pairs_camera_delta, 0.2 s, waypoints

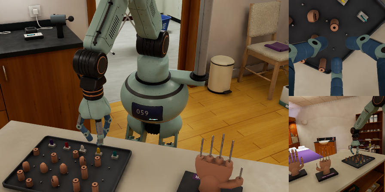R -148 132 935, 0 89 46, 99 6 -12, 30, tips 0 -23 147, 20 11 146, -20 11 146. Base. Camera 684, 1 -88 -48

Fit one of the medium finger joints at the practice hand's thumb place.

position x=-3 y=+20 z=+10 rotation rx=+0.5 ry=-0.7 rz=+0.2 grip=+1 thumb thumb_x=+0 thumb_y=+0 thumb_z=-1 index index_x=+0 index_y=+0 index_z=+0 middle middle_x=+0 middle_y=+0 middle_z=+0 | base forward=+0 left=+0 turn_left=+0.0
